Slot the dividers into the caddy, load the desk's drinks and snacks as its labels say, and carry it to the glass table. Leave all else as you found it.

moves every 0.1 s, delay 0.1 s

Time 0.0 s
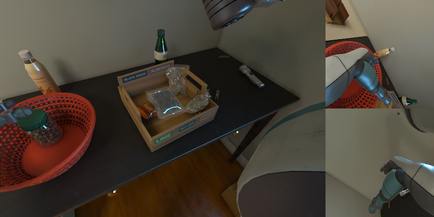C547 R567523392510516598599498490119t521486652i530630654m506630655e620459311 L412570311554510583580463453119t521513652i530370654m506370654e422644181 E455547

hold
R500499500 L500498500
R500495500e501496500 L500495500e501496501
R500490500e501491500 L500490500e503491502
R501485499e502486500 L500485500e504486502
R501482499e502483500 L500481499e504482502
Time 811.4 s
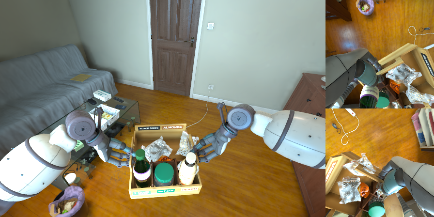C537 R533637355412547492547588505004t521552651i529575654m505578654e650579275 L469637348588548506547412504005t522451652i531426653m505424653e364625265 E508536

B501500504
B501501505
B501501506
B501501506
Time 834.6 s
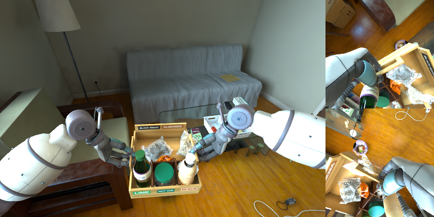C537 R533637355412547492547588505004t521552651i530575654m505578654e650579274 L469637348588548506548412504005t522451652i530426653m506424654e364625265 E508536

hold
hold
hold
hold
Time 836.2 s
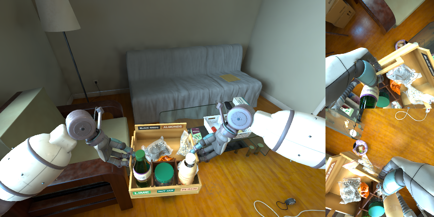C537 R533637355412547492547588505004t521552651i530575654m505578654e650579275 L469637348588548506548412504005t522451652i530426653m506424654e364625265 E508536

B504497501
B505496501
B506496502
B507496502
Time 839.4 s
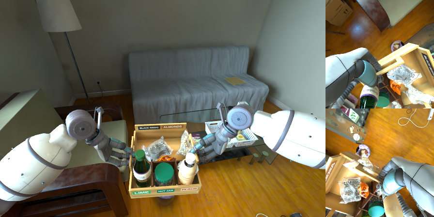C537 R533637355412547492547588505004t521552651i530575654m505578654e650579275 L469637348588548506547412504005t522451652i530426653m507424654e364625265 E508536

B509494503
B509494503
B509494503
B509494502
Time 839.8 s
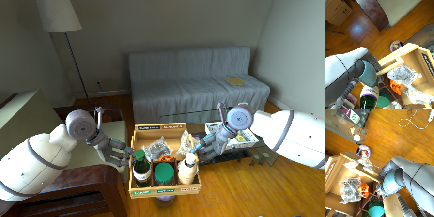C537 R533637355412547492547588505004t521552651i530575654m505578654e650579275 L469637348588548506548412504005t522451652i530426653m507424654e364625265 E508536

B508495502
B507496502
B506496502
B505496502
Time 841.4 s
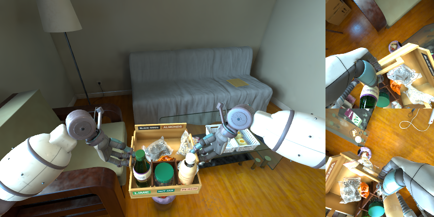C537 R533637355412547492547588505004t521552651i530575654m505578654e650579275 L469637348588548506547412504005t522451652i530426653m507424654e364625265 E508536

B506496502
B507495502
B507495502
B508495502
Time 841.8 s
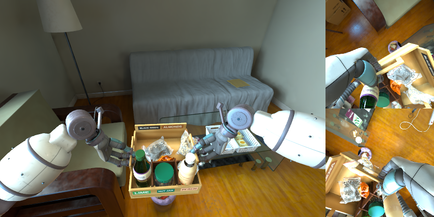C536 R533637355412547492547588505004t521552651i530575654m505578654e650579275 L469637348588548506548412504005t522451652i530426653m507424654e364625265 E508536

B508495503
B509494503
B509494503
B509494502
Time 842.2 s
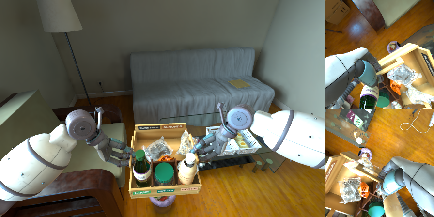C536 R533637355412547492547588505004t521552651i530575654m505578654e650579275 L469637348588548506547412504005t522451652i530426653m507424654e364625265 E508536

B509494503
B510494503
B510494503
B510494503
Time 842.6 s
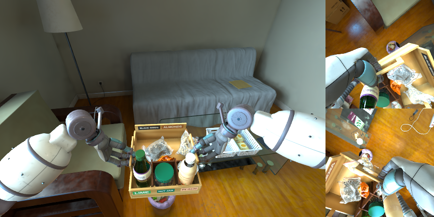C536 R533637355412547492547588505004t521552651i530575654m505578654e650579275 L469637348588548506548412504005t522451652i530426653m507424654e364625265 E508536

B509493503
B509493503
B509494502
B509495502
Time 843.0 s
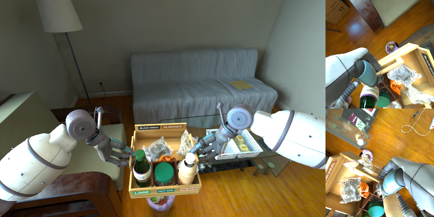C537 R533637355412547492547588505004t521552651i530575654m505578654e650579275 L469637348588548506548412504005t522451652i530426653m507424654e364625265 E508536

B508495503
B508495503
B508495503
B507495502
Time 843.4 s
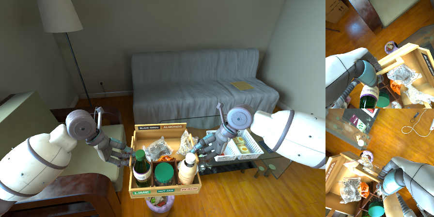C537 R533637355412547492547588505004t521552651i530575654m505578654e650579275 L469637348588548506547412504005t522451652i530426653m507424654e364625265 E508536

B506495502
B506496501
B506497501
B505497501
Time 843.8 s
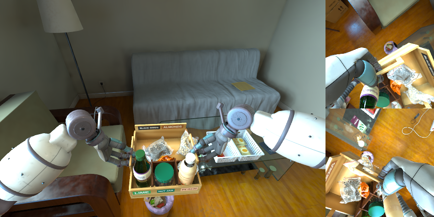C536 R533637355412547492547588505004t521552651i530575654m505578654e650579275 L469637348588548506548412504005t522451652i530426653m507424654e364625265 E508536

B504497502
B503498502
B502498501
hold
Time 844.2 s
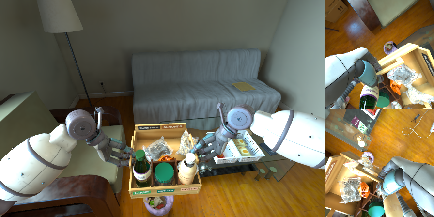C537 R533637355412547492547588505004t521552651i530575654m505578654e650579274 L469637348588548506548412504005t522451652i530426653m507424654e364625265 E508536

B501499500
hold
B502499500
B503499501
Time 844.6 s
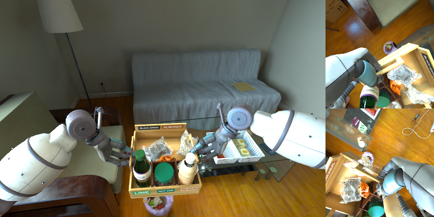C536 R533637355412547492547588505004t521552651i530575654m505578654e650579274 L469637348588548506548412504005t522451652i530426653m507424654e364625265 E508536

B504498501
B505497502
B506495502
B508495502
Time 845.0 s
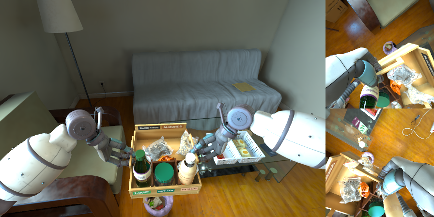C536 R533637355412547492547588505004t521552651i530575654m505578654e650579275 L469637348588548506547412504005t522451652i530426653m507424654e364625265 E508536

B508494502
B509494503
Rt506526488i499481492 B509494503
B509494503
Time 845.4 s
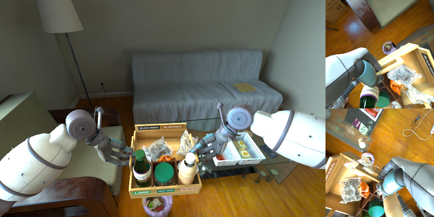C537 R533637355412547492547588505004t521552651i530575654m505578654e650579275 L469637348588548506548412504005t522451652i530426653m507424654e364625265 E508536

B509494503
Lt504475490m500514493 B508495503
B508495502
B507496502
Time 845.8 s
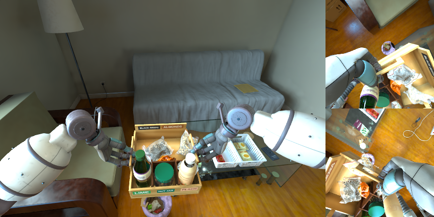C537 R533637355412547492547588505004t521552651i529575654m505578654e650579275 L469637348588548506548412504005t522451652i530426653m506424654e364625265 E508536

B506496502
B505497501
B504497501
hold
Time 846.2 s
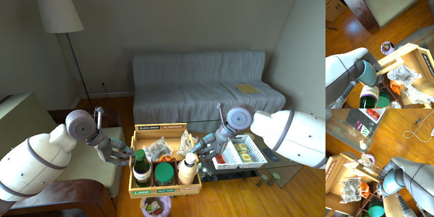C537 R533637355412547492547588505003t521552651i529575654m505578654e650579274 L469637348588548506547412504005t522451652i530426653m506424653e364625265 E508536

hold
hold
B501499500
B502499501
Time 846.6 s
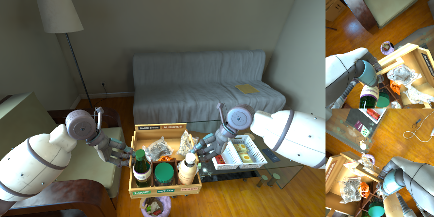C536 R533637355412547492547588505003t521552651i529575654m505578654e650579274 L469637348588548506547412504005t522451652i530426653m506424653e364625265 E508536

B503498501
B504498501
B504497501
B505497501
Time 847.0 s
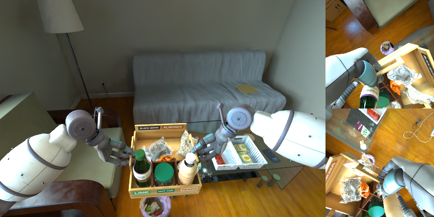C537 R533637355412547492547588505003t521552651i529575654m505578654e650579275 L469637348588548506547412504005t522451652i530426653m506424653e364625265 E508536

B505497502
B506496502
B506496502
B507495502
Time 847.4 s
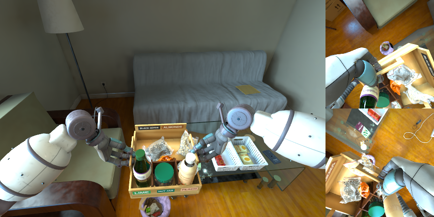C536 R533637355412547492547588505003t521552651i529575654m505578654e650579275 L469637348588548506547412504005t522451652i530426653m506424653e364625265 E508536

B507495502
B508495502
B508495502
B509494503
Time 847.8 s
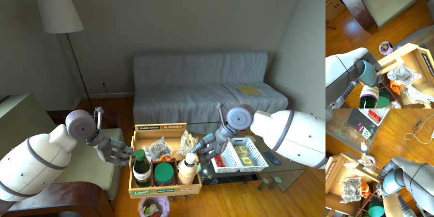C536 R533637355412547492547588505003t521552651i529575654m505578654e650579275 L469637348588548506547412504005t522451652i530426653m506424653e364625265 E508536

B509494503
B509494503
B509494503
B510494503
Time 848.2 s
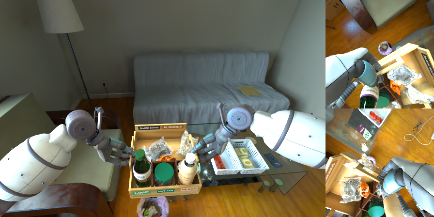C537 R533637355412547492547588505003t521552651i529575654m505578654e650579275 L469637348588548506547412504005t522451652i530426653m506424653e364625265 E508536

B510494503
B510494503
B509493503
B509493503
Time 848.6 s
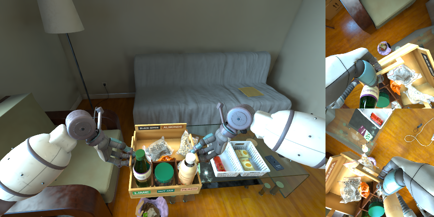C537 R533637355412547492547588505003t521552651i529575654m505578654e650579275 L469637348588548506547412504005t522451652i530426653m506424653e364625265 E508536

B509494503
B509494503
B509494502
B509494502
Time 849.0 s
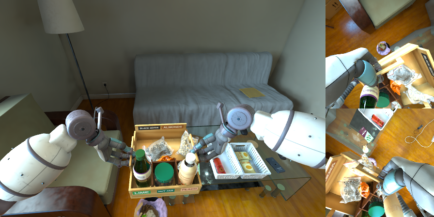C536 R533637355412547492547588505003t521552651i529575654m505578654e650579275 L469637348588548506547412504005t522451652i530426653m506424653e364625265 E508536

B508495502
B508495503
B507496502
B507496502
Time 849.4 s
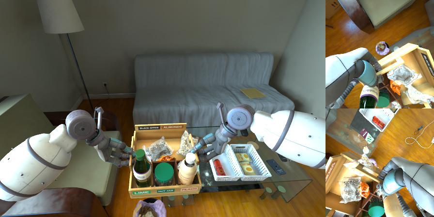C537 R533637355412547492547588505003t521552651i529575654m505578654e650579275 L469637348588548506547412504005t522451652i530426653m506424653e364625265 E508536

B506496502
B506496502
B505496502
B504497501
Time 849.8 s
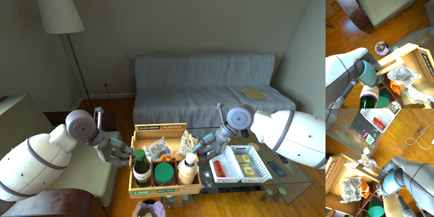C537 R533637355412547492547588505003t521552651i529575654m505578654e650579275 L469637348588548506547412504005t522451652i530426653m506424653e364625265 E508536

B504498501
B503498501
B502498501
hold
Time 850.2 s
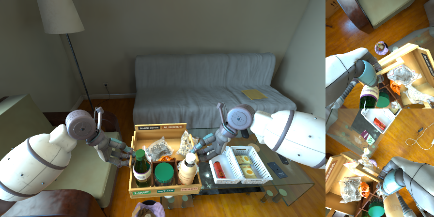C537 R533637355412547492547588505003t521552651i529575654m505578654e650579274 L469637348588548506547412504005t522451652i530426653m506424653e364625265 E508536

B501500500
hold
B502499500
B503498501
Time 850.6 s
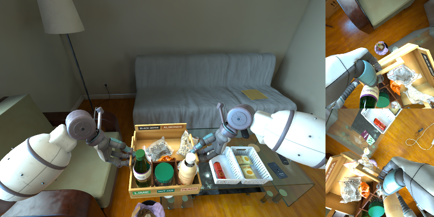C536 R533637355412547492547588505003t521552651i529575654m505578654e650579275 L469637348588548506547412504005t522451652i530426653m506424653e364625265 E508536

B504497501
B505496502
B507496502
B508495502
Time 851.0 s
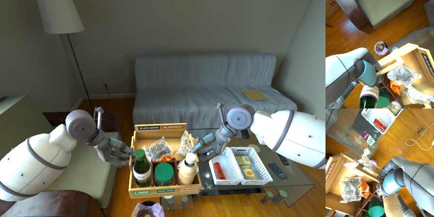C536 R533637355412547492547588505003t521552651i529575654m505578654e650579275 L469637348588548506547412504005t522451652i530426653m506424653e364625265 E508536

B508495502
B508494503
B509494503
B509494503
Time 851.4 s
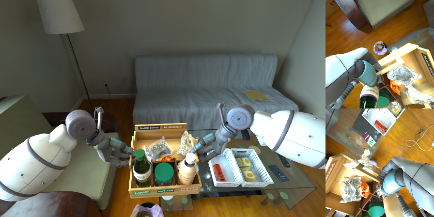C537 R533637355412547492547588505003t521552651i529575654m505578654e650579275 L469637348588548506547412504005t522451652i530426653m506424653e364625265 E508536

B509495503
Lt503475489i499520491m501513494 B508495503
B508495502
B507495502
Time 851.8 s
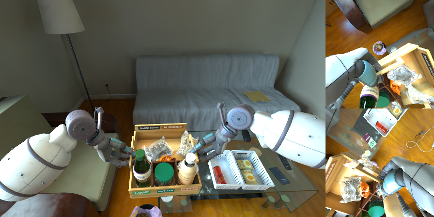C537 R533637355412547492547588505004t521552651i529575654m505578654e650579275 L469637348588548506547412504005t522451652i531426653m507424653e364625265 E508536

B506496502
B505497501
B504498501
B502498501
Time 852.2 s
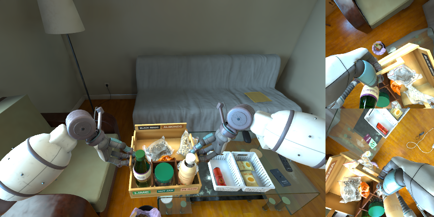C537 R533637355412547492547588505004t520552651i529575654m505578654e650579274 L469637348588548506548412504005t522451652i531426653m507424653e364625265 E508536

hold
B501499500
B502499500
B503498501
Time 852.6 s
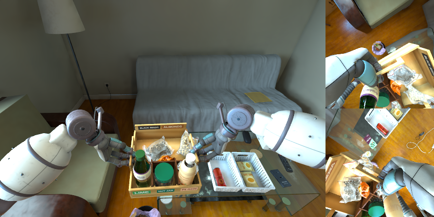C536 R533637355412547492547588505003t520552651i529575654m505578654e650579275 L469637348588548506547412504005t522451652i531426653m507424653e364625265 E508536

B505497501
B506496502
B507495502
B508495503
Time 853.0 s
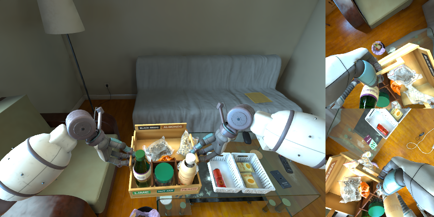C537 R533637355412547492547588505004t520552651i529575654m505578654e650579275 L469637348588548506547412504005t522451652i531426653m507424653e364625265 E508536

B509495502
B509494503
B509494503
B509494503
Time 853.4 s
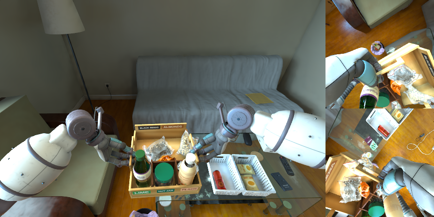C537 R533637355412547492547588505004t520552651i529575654m505578654e650579275 L469637348588548506547412504005t522451652i531426653m507424653e364625265 E508536

B508494502
B508495502
B508495502
B507496502
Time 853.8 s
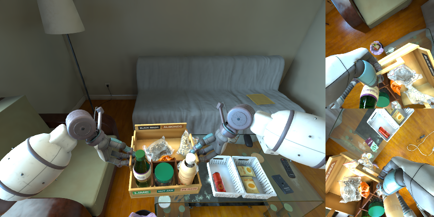C536 R533637355412547492547588505004t520552651i529575654m505578654e650579275 L469637348588548506548412504005t522451652i531426653m507424653e364625265 E508536

B506496502
B505497502
B504497501
hold
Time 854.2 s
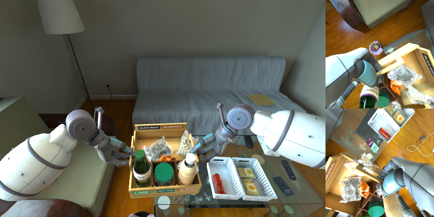C537 R533637355412547492547588505004t520552651i529575654m505578654e650579274 L469637348588548506548412504005t522451652i531426653m507424653e364625265 E508536

hold
B501500501
B502499501
B503498501
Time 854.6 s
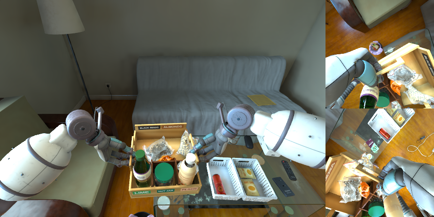C536 R533637355412547492547588505004t520552651i529575654m505578654e650579275 L469637348588548506547412504005t522451652i531426653m507424653e364625265 E508536

B505497501
B506496502
B507495502
B508494503
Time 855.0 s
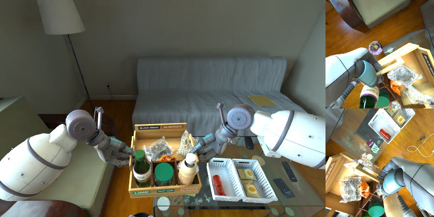C537 R533637355412547492547588505004t520552651i529575654m505578654e650579275 L469637348588548506548412504005t522451652i531426653m507424653e364625265 E508536

B509494503
B509494503
B509494502
B509494502
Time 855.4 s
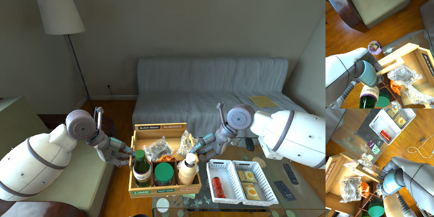C537 R533637355412547492547588505004t520552651i529575654m505578654e650579275 L469637348588548506548412504005t522451652i531426653m507424653e364625265 E508536

B508495503
B508495503
Rt506526488 B507495502
B507496502
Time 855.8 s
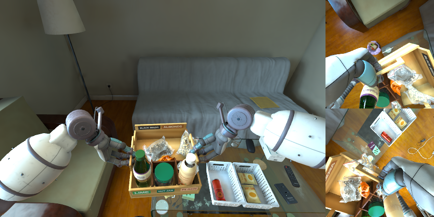C536 R533637355412547492547588505004t520552651i529575654m505578654e650579275 L469637348588548506547412504005t522451652i531426653m507424653e364625265 E508536

B506497502
B504497501
B503498501
hold
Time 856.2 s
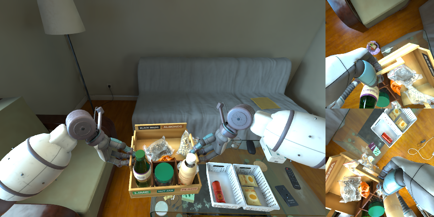C537 R533637355412547492547588505003t520552651i529575654m505578654e650579274 L469637348588548506548412504005t522451652i531426653m507424653e364625265 E508536

hold
B500499500
B501499500
B502498500
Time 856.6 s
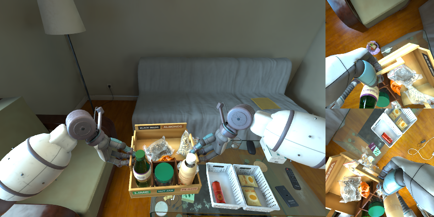C536 R533637355412547492547588505003t520552651i529575654m505578654e650579274 L469637348588548506547412504005t522451652i531426653m507424653e364625265 E508536

B503498501
B504497501
B505497501
B505497501
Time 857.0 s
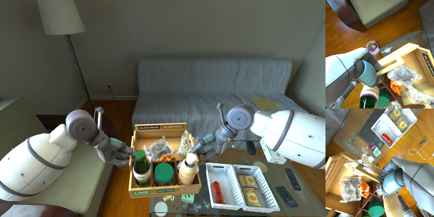C537 R533637355412547492547588505003t520552651i529575654m505578654e650579275 L469637348588548506547412504005t522451652i531426653m507424653e364625265 E508536

B505497502
B506496502
B507495502
B508495503
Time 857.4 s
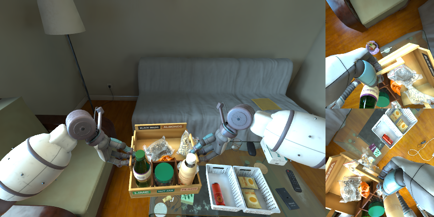C536 R533637355412547492547588505003t520552651i529575654m505578654e650579275 L469637348588548506547412504005t522451652i531426653m507424653e364625265 E508536

B508495503
B509494503
B509494502
B510494503
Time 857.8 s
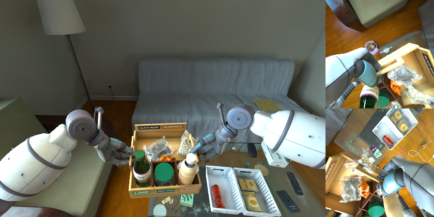C537 R533637355412547492547588505003t520552651i529575654m505578654e650579275 L469637348588548506547412504005t522451652i531426653m507424653e364625265 E508536

B510493503
B511492504
B512492503
B512492504
